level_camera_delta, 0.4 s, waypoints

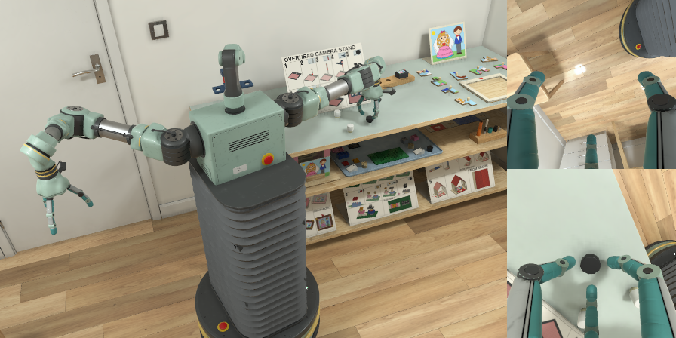R 469 1167 1977, 0 100 0, -71 0 -70, 54, tips 0 -36 146, 30 17 146, -30 18 146. L -669 963 1138, 0 100 0, 89 0 46, 142, tips 0 82 147, 71 -41 147, -71 -41 147. Base. Camera 1216, -4 59 80, 100 7 0

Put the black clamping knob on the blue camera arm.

R498527501500500500502t500500500i501501501m499500501 L500500500500500500500 B500500500
